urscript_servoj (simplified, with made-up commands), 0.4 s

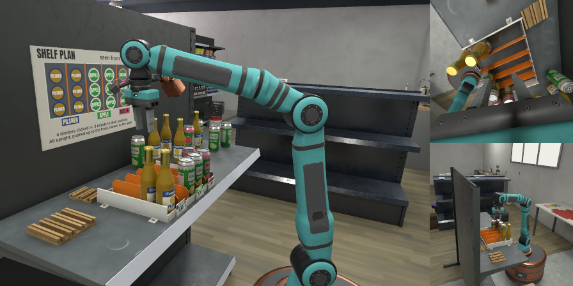R joints -25 6 73 -4 105 128, 627 251 257, -3 -10 -99, 97 -24 -1, 45. Base. Camera 98 1011 460, 34 -90 -26, -93 -36 4
servoj([-0.4440, 0.0989, 1.2677, -0.0781, 1.8397, 2.2391])
rq_move(152)
set_base([0.000, 0.000, 0.0000])

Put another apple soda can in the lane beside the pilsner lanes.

servoj([-0.3155, 0.1836, 1.2361, -0.2851, 1.8258, 1.9059])
rq_move(114)
set_base([0.000, 0.000, 0.0001])
